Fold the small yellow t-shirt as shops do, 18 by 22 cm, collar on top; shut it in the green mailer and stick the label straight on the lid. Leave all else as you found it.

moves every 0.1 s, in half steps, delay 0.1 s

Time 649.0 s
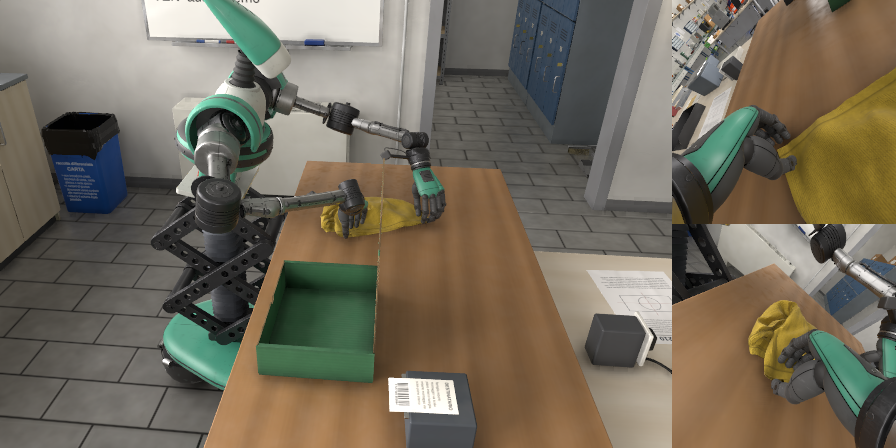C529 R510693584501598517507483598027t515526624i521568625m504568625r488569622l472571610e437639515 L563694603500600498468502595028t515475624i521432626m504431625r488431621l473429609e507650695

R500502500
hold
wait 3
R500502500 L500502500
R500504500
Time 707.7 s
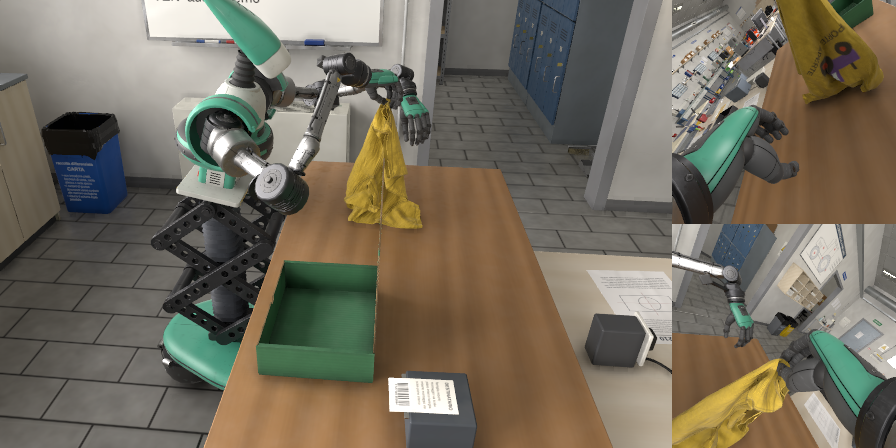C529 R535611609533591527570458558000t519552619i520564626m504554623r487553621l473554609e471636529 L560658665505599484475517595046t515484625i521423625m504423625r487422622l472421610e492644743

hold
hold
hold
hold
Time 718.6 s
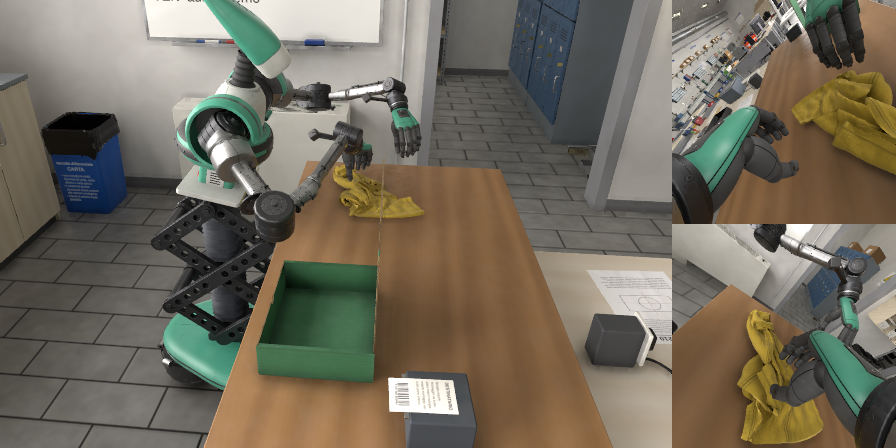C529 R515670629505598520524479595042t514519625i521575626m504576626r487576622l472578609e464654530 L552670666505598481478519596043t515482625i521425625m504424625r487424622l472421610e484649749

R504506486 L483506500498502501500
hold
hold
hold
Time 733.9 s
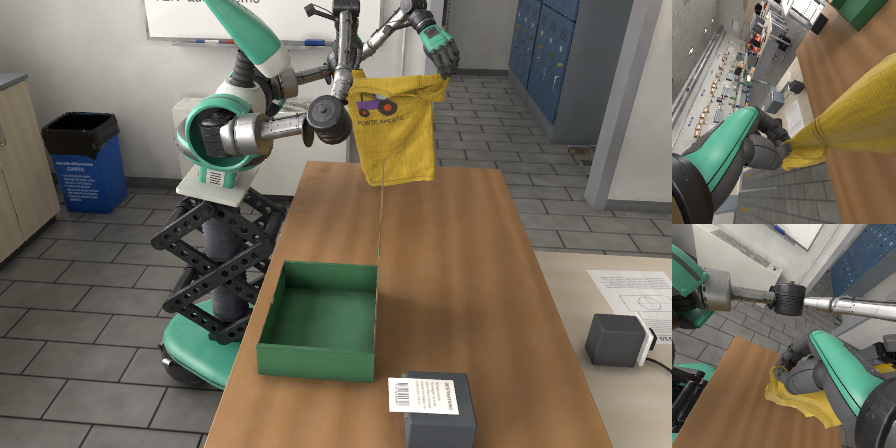C529 R503600658488599501521502598000t518543623i521557626m505556626r487549622l472551610e497609571 L579601651543590496486511598000t516454622i520442626m504445624r487449622l472448610e507612717

R505456528501500502500 L502456529
R506452530e483446525 L504452528498500494500
R505452532501498502500e481446530 L502454529
R502452531 L502456529501500496500
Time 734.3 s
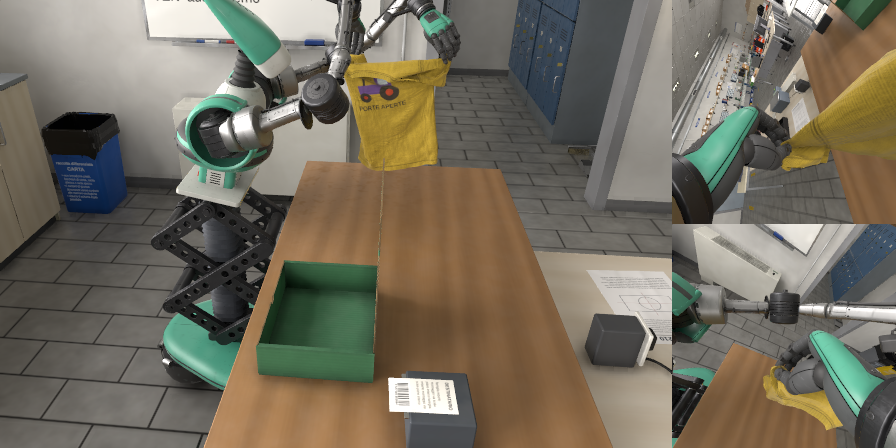C529 R504590664487599501521502598000t518543623i521557626m505556626r487549622l472551610e494598576 L580592657547588495487513598000t516454622i520442626m504445624r487449622l472448610e506607717

R502460529 L501458527501500496500
R502466525 L502466525501498496500
R504474518503500501500 L502474518
R502482512 L502482512499500496500
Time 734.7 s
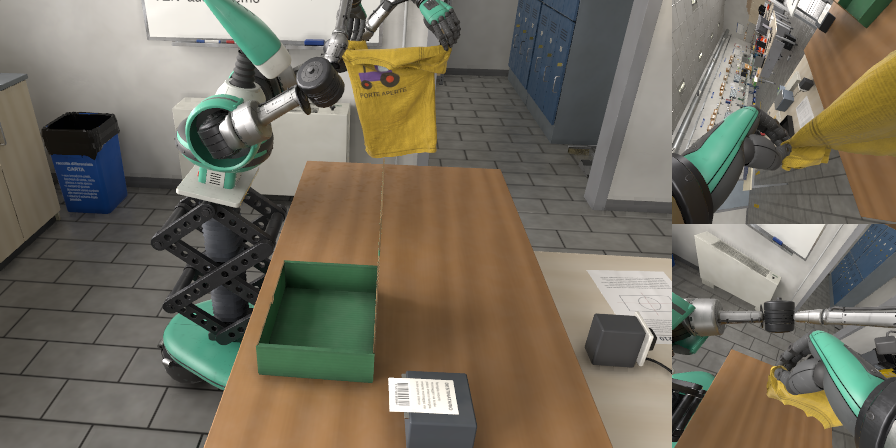C529 R505582670486599501520502598000t518543623i521557626m505556626r487549622l472551610e491590584 L580584662549587496486513598000t516454622i520442626m504445624r487449622l472448610e504602716

R500490506500498500500 L500490506
hold
R500498500500500500500
hold
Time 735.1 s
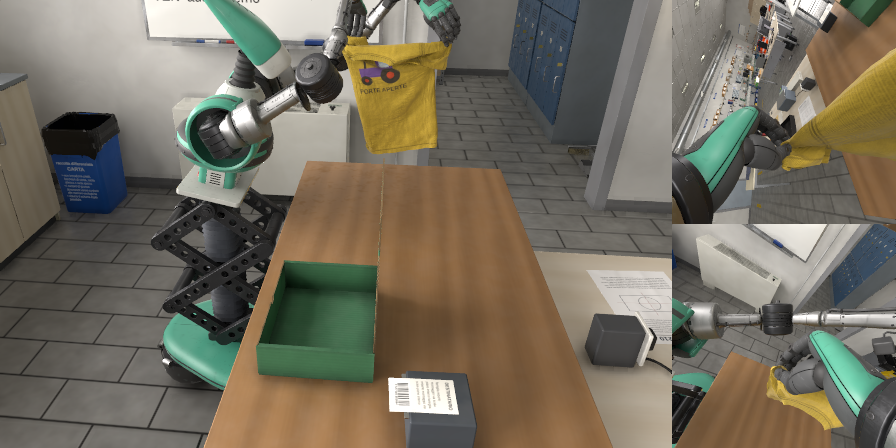C529 R505581671486599501519502598000t518543623i521557626m505556626r487549622l472551610e490589587 L581582664550586495487514598000t516454622i520442626m504445624r487449622l472448610e504601716

hold
hold
R498500501
hold
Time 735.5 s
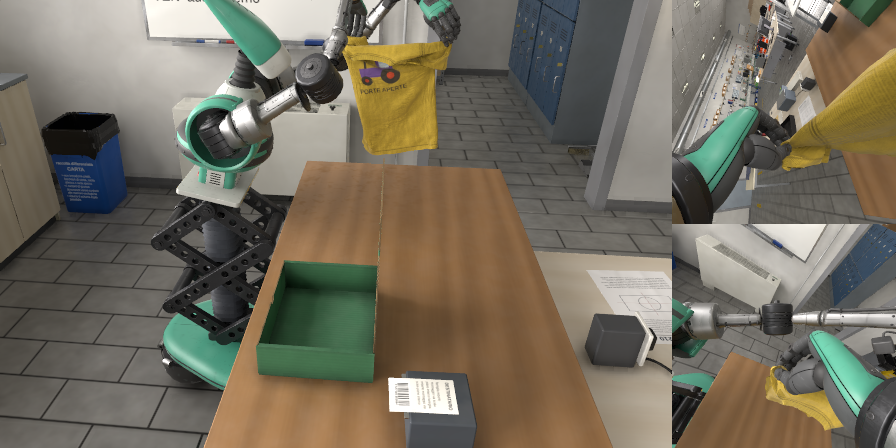C529 R505581671486599501519501598000t518543623i521557626m505556626r487549622l472551610e490589586 L581582663550586495487513598000t516454622i520442626m504445624r487449622l472448610e504601716

hold
L499498498
hold
hold
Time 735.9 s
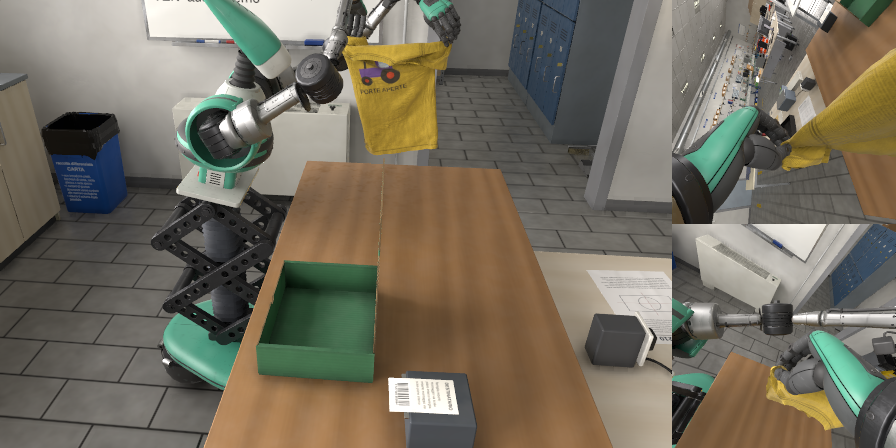C529 R505581671486599501519501598000t518543623i521557626m505556626r487549622l472551610e490589586 L581582663550586495487513598000t516454622i520442626m504445624r487449622l472448610e504601716

hold
hold
hold
hold
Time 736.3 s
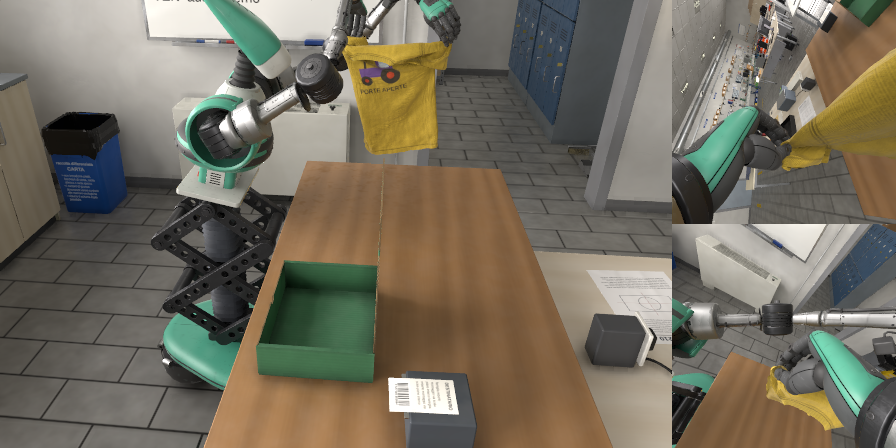C529 R505581671486599501519501598000t518543623i521557626m505556626r487549622l472551610e490589586 L581582663550586495487513598000t516454622i520442626m504445624r487449622l472448610e504601716

hold
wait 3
R499508498 L500508500501500502500
R499520498 L499520498
R499532496 L501532496501500504500
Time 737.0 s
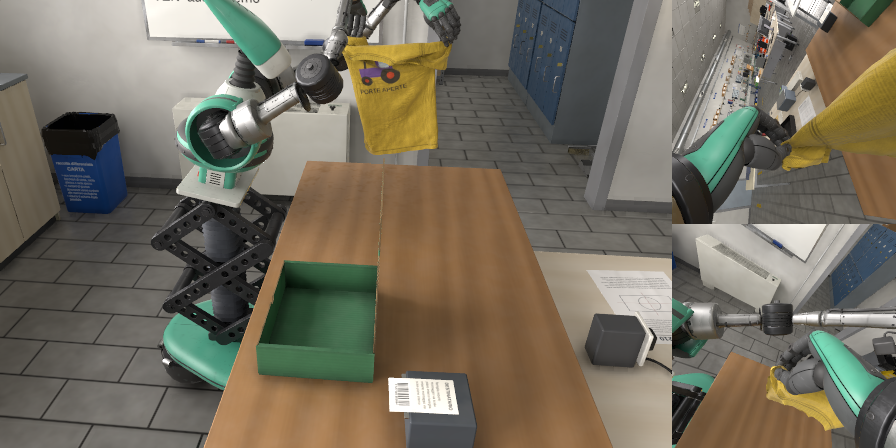C529 R505581671486599501519501598000t518543623i521557626m505556626r487549622l472551610e491589586 L581582663550587495487513598000t516454622i520442626m504445624r487449622l472448610e504601716

R500542494 L500540494501500504500
R499552490499500498500 L500552489500500506500
R497558486 L500558487500500506500
R497560484e511536460 L499560485500500506500e502534518
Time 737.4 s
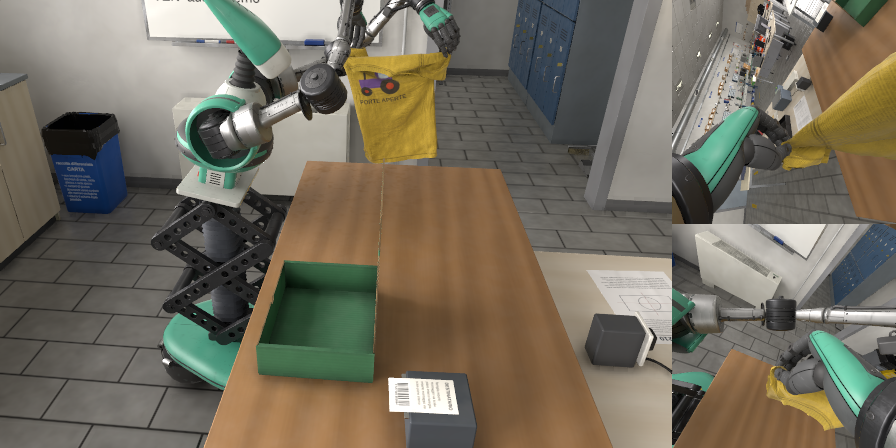C529 R505590670486599501519502598000t518543623i521557626m505556626r487549622l472551610e493595581 L581591662547588496486512598000t516454622i520442626m504445624r487449622l472448610e505607718

R496560482499500498500 L499558484500500506500
R495558480 L499556479500500506500
R494556477497498499500 L498556477502500506500
R496554472 L498554471501500504500
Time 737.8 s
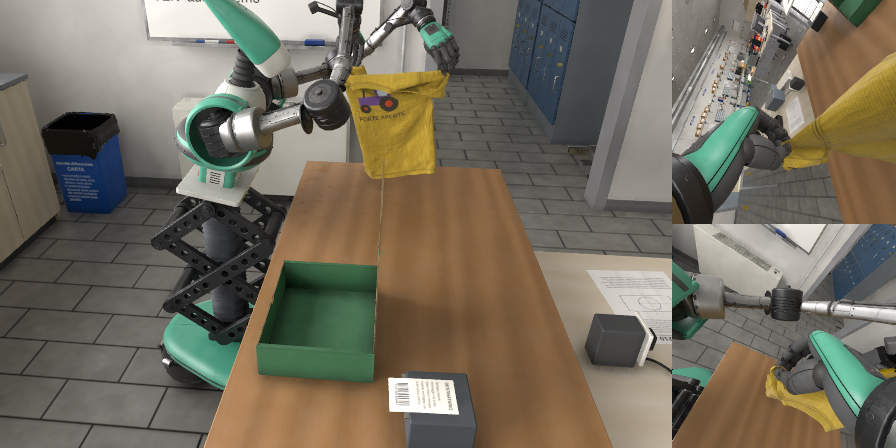C529 R505602666488599501520502598000t518543623i521557626m505556626r487549622l472551610e496602573 L580603659543590496486511598000t516454622i520442626m504445624r487449622l472448610e506614721

R496552470 L497552467499500504500
R494552466496500499500 L496552465500500506500
R493550462 L495550461500500506500
R494550460e490530453 L496550459500500506500
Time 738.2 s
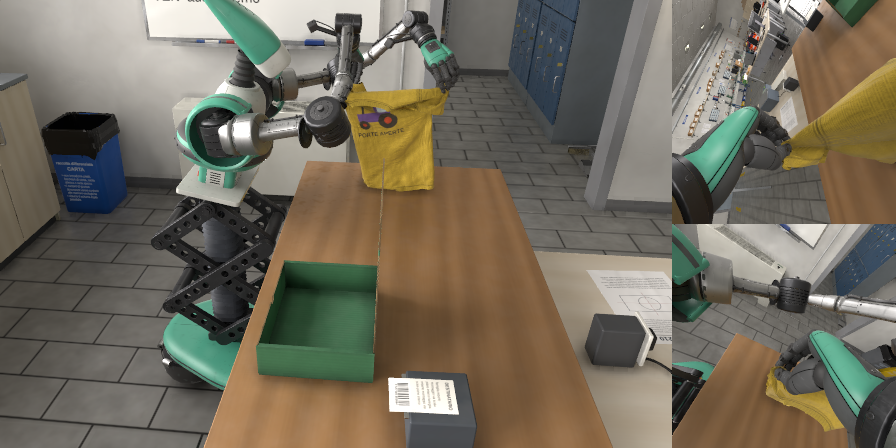C529 R504613660488599499519503598000t518543623i521557626m505556626r487549622l472551610e496610566 L580615652540592496485510598000t516454622i520442626m504445624r487449622l472448610e507620721

R494548458498500501500e487530451 L498548456
R493548456496500499500e486530454 L497548455501500504500
R493548456e482530455 L494546453502500506500e505512483
R493548456496498499500 L495548455500500506500
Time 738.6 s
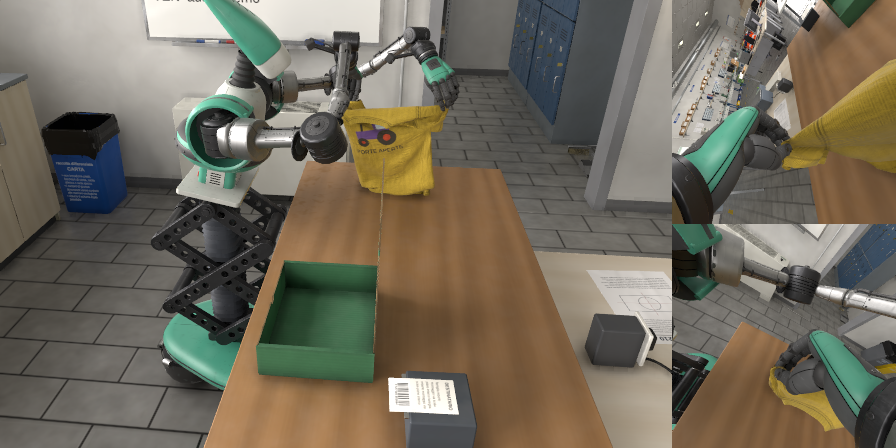C529 R503624651489599497519505598000t518543623i521557626m505556626r487549622l472551610e493617556 L579625643536593497485510598000t516454622i520442626m504445624r487449622l472448610e508625718

R492548454 L495546455499500504500
R493548456496500499500 L495550455499500504500
R494548458 L496548457499500504500
R494548460496500499500 L496548459499500504500
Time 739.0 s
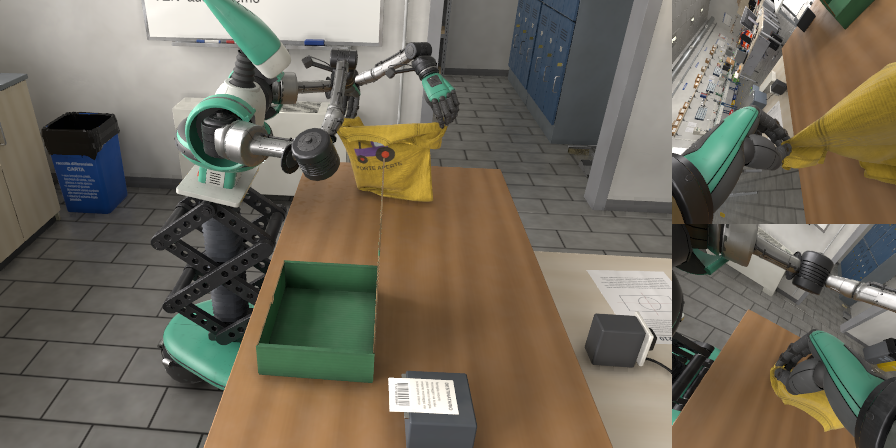C529 R502634642489599495519507598000t518543623i521557626m505556626r487549622l472551610e489623547 L577635634532595497484509598000t516454622i520442626m504445624r487449622l472448610e509628714

R493548460 L497548461501500504500
R493548460497498499500 L496548459501500504500
R494548460497498499500 L494548460
R494548458496500499500 L494550458499500503500
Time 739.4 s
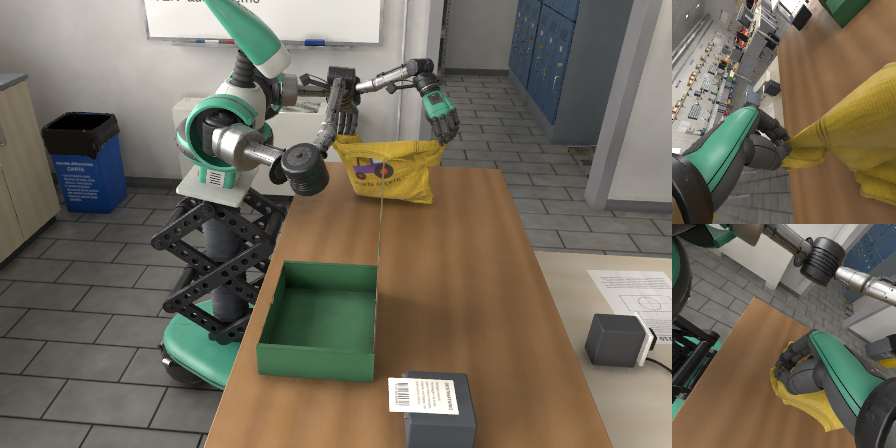C529 R501644633490599493519509598000t518543623i521557626m505556626r487549622l472551610e482629539 L577645626529596497484508598000t516454622i520442626m504445624r487449622l472448610e510632709

R493548460 L496550459499500504500
R493548460496500499500e457512462 L496548457
R494548458 L496546459501500502500
R494546458 L494546460501500502500
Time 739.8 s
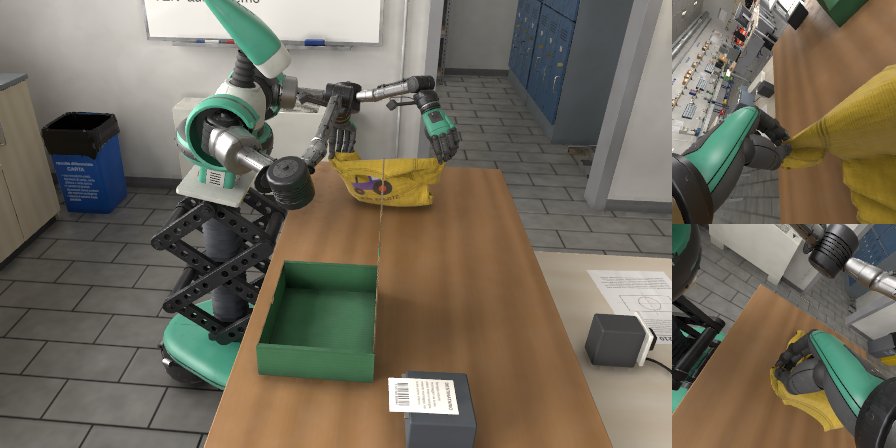C529 R500655625491599491519511598000t518543623i521557626m505556626r487549622l472551610e474633531 L575656617527596497484507598000t516454622i520442626m504445624r487449622l472448610e510636703

R492548458497500499500 L494548458501500504500
R494546458496498499500 L496546457499500504500
R494546458496498499500 L495546455e499508466
R494544458 L495546455501500502500e498506465
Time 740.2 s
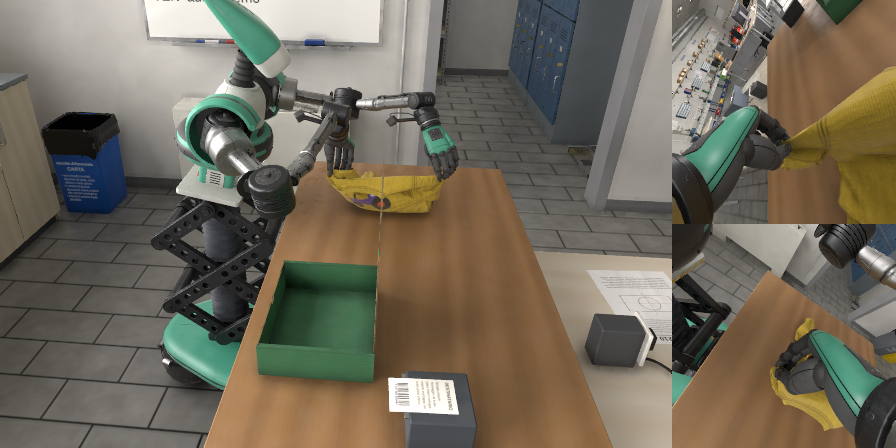C529 R499665616491599489519513597000t518543623i521557626m505556626r487549622l472551610e464636524 L574666608524597498484506598000t516454622i520442626m504445624r487449622l472448610e510639696

R491544456497500499500 L495544455501500502500
R491544455497500499500 L495544455
R492542454497500497500 L494542453499500503500
R492542454497500497500 L494542453
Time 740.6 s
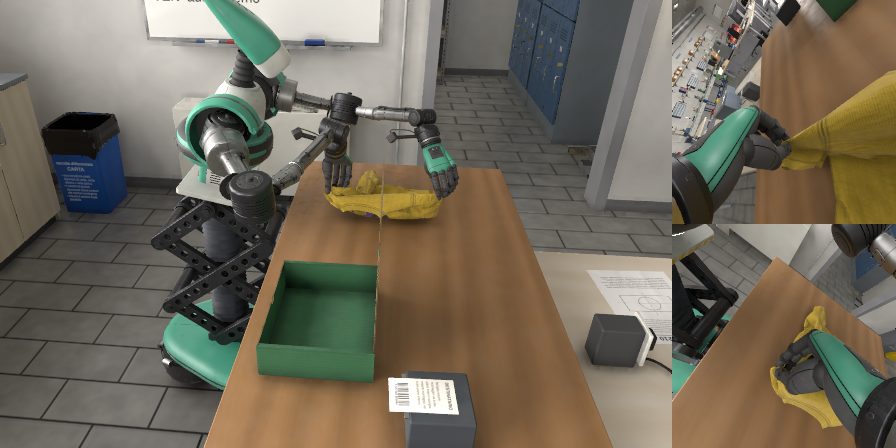C529 R497674606492599487518514597000t518543623i521557626m505556626r487549622l472551610e454636519 L573675599522597498484506599000t516454622i520442626m504445624r487449622l472448610e509641688

R492542454497500497500 L494542453501500502500e492498452
R492542454497500497500 L494542451501500502500e491488450
R492538454 L494538451e490482448
R494534458497500499500 L494534458499500503500e489486449
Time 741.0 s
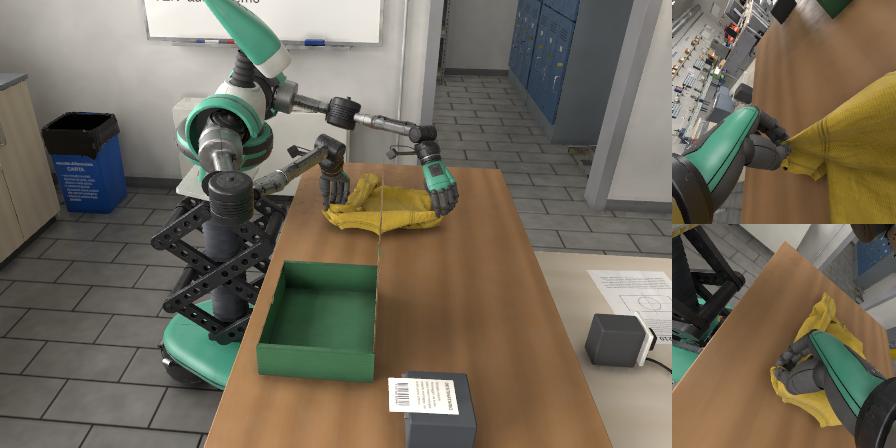C529 R496683597495599485519516597000t518543623i521557626m505556626r487549622l472551610e443635516 L572684589520598498484505599000t516454622i520442626m504445624r487449622l472448610e507641678

R493530462497500499500 L496528463e484488448
R496522472 L496522472e487492456
R497514480497500499500 L499514479
R497508491 L499508490
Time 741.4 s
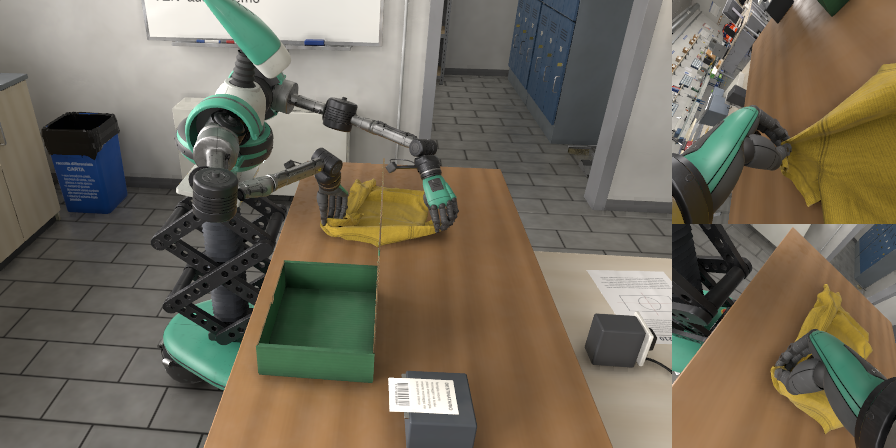C529 R495690589496599483519517597000t518543623i521557626m505556626r487549622l472551610e436632514 L571691581519598498484505599000t516454622i520442626m504445624r487449622l472448610e504638668

hold
hold
L501500502
R500498500
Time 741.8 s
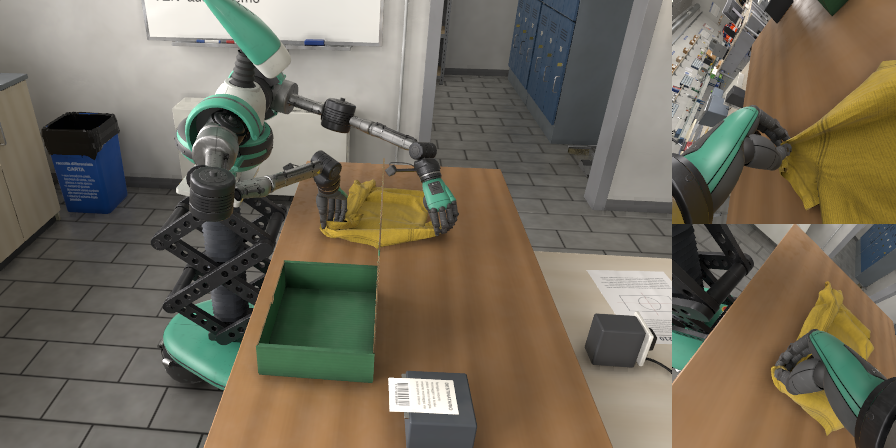C529 R495691587496598483519518597000t518543623i521557626m505556626r487549622l472551610e435631514 L571692580519598498484505599000t516454622i520442626m504445624r487449622l472448610e503638665

hold
Rt504536478m500486493
R500502500t502527485i499480491m500489495r500501500l500502500 L500502500t504475487i500520492m500508497r500499500l500498500
R500504500t499509497i499491497m500496498r500506500l500505500 L499506498t501494498i500508497m500501499r500495500l500495500
R500504500502500499500t497493501i498501499m500502499r501508500l500507500 L499508496t499510502i500499499m500496500r500491500l501493500
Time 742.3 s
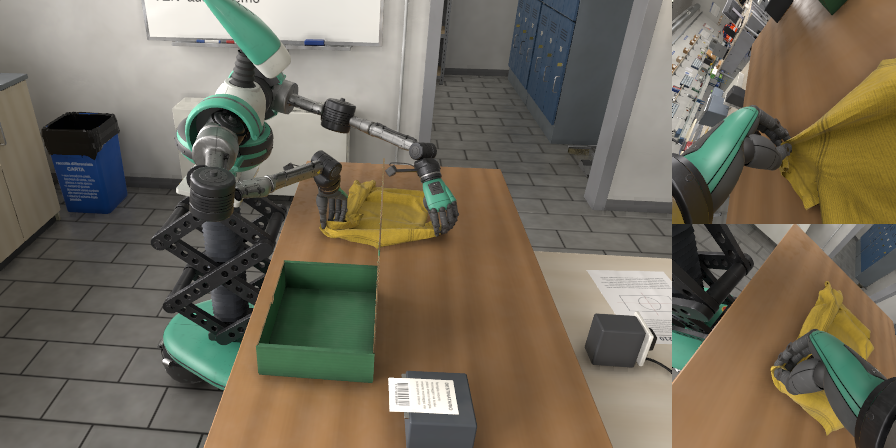C529 R495691587496598483519518597000t518543623i526555625m504556626r487550622l472552609e435632514 L571692580519598498484505599000t517454622i523442626m504445625r487449622l472447610e503638665

Rt497493502i495502500r500507500l500507500 L499506498t498510503i498500500m500496501r500494500
R498502501500500500500t498488502i497506500m499506500r500508500l500506500 L499504498t498516503i499496500m500493501r500493500l500494499
Rt499493501i499504500m499503500r500504500l500505500 Lt499508501i500497500m500496501r500497500
R500500500t500493500i499506500m500506500r500506500l500507500 Lt500507500i500494500m500494500r500494500l500493500
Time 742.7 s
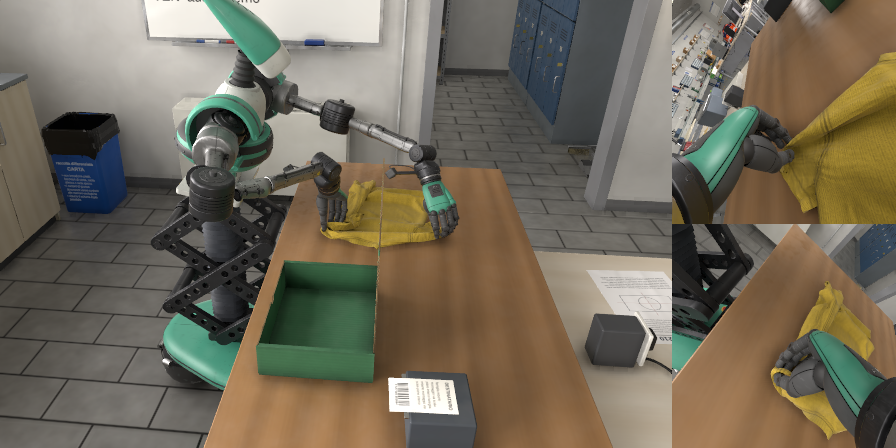C529 R495692587496598483519517597010t515534624i521559625m504560625r487559622l472560609e434632514 L571694579519598498484505599012t515467625i521440626m504440625r487440622l473439609e502639664

R499500498t501497500m500503500 L500500500m500497500
hold
hold
hold
Rt500498500i501502500m500503500r500503500l500502500 Lt500502500i500498500m500498500r500498500l500498500
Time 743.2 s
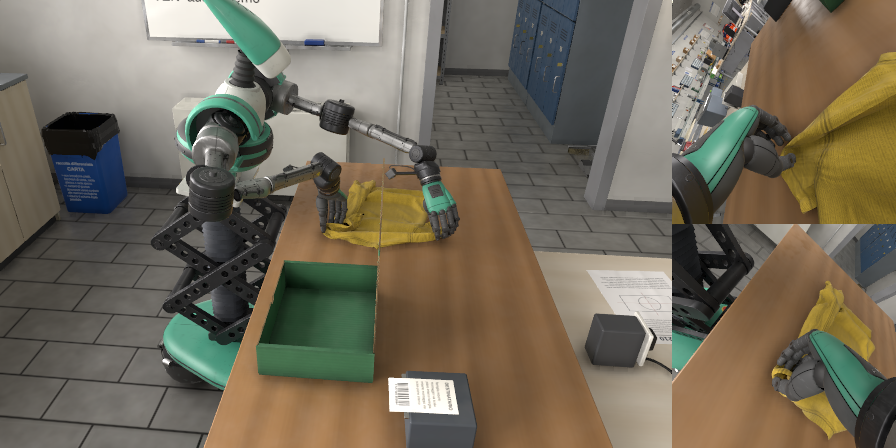C529 R495692587496598483519517597019t515530625i520564625m504563625r487564622l472566609e434632514 L571694579519598498484505599021t515471624i521435626m504436625r487435622l473433609e502639664

Lm500497500r500497500l500497500
Lt500502500i500498500
R499498498i500501500
R499496498t500498500i500503500m500502500r500502500l500503500 L499498498t500502500i500498500m500498500r500498500l500498500
R499486498t500497500m500503500r500503500 L499486498t500503500i500497500m500497500r500497500l500497500
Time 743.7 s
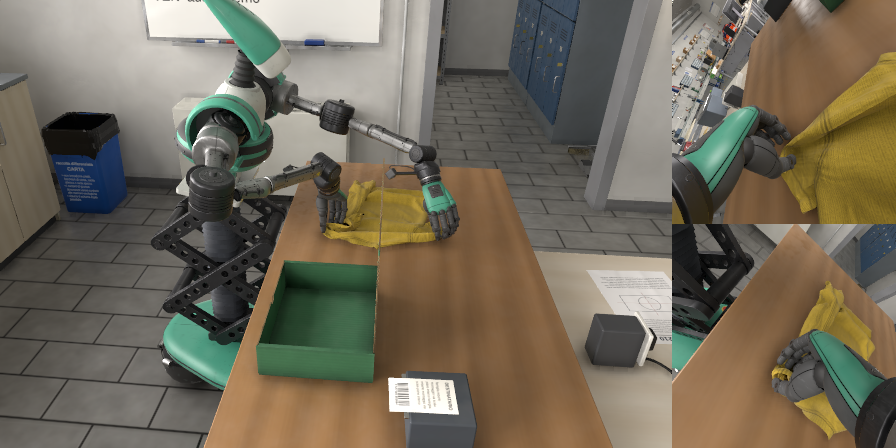C529 R495692587496598483519517597023t515528625i521565625m504566625r487567622l472568609e434631514 L571694579519598498484505599025t515473624i521433626m504433625r487432622l473431609e502639664

R499472498m500502500r500502500 L498470501t500502500i500498500m500498500r500499500l500498500
R501452496t500495500i500504500m500504500r500504500l500504500 L501450502t500505500i500496500m500496500r500496500l500496500
R501436496t500498500i500502500m500502500r500502500l500502500 L499438503t500502500i500498500m500498500r500498500l500498500
R500438494500504500500t500495500i500505500m500504500r500504500l500505500 L501438502501496502500t500505500i500495500m500495500r500495500l500495500e508466510
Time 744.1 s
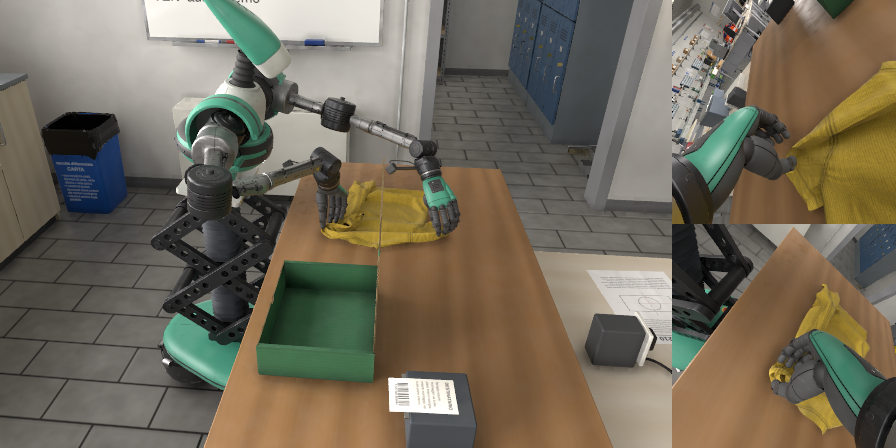C529 R495686586496598483519517597029t515525625i521569625m504569625r487570622l472571609e433630514 L571688579519598498484505599030t515476624i521431626m504430625r487430622l473428609e503637665

R502450493502510499500t500498500i500502500m500502500r500502500l500502500 L499450504499490503500t500502500i500498500m500499500r500499500l500498500
R512464492506518498500t500497500i500503500m500503500r500503500l500503500 L503462514498482505500t500504500i500497500m500497500r500497500l500497500
R523472492507526495500t500498500 L508470529496474506500
R537476491507530495500i500502500l500502500 L512476547496470508500l500498500
